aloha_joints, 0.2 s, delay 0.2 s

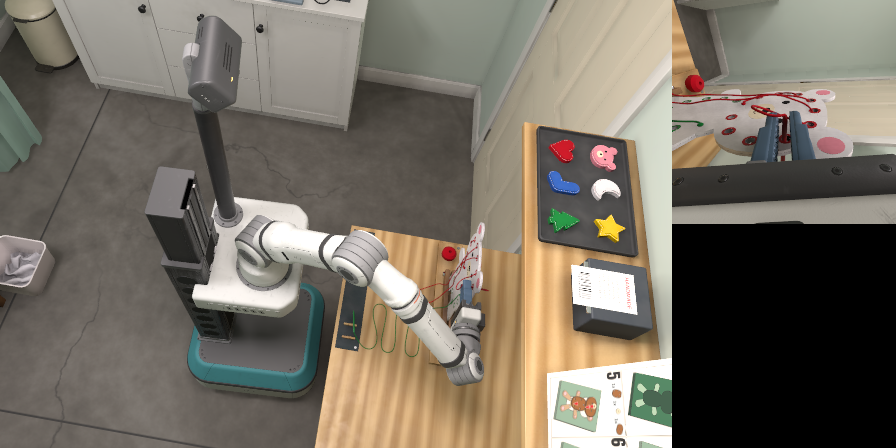R joints 29 40 86 66 104 138, 603 -80 315, 6 98 -17, 0 17 98, 11. Torso joints 474. Base. Camera 239 -630 1615, 1 47 -89, 99 11 7
[0.515, 0.704, 1.506, 1.150, 1.814, 2.402, 0.10, 0.474, 0.000, 0.000, 0.000]

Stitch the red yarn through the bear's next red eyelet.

[0.515, 0.705, 1.506, 1.151, 1.814, 2.402, 0.28, 0.474, 0.000, 0.000, 0.000]
